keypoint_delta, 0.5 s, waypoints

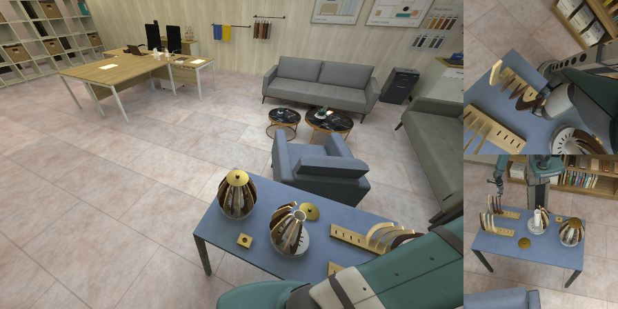R 629 756 196, 25 80 54, -34 60 -72, 7, tips 15 31 124, 16 60 125, 6 44 68. Base. Camera 1820, 0 66 75, 100 0 0

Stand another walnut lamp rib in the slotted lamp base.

R471451530496504497501496506t501513496i502488496m500500495
